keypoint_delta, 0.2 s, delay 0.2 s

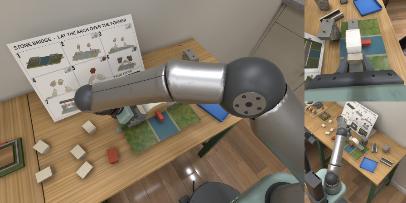R -30 536 321, 55 78 31, 48 0 -88, 43. Camera 598, 3 82 56, 100 -3 0

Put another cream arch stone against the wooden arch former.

R500498500490501516508500483
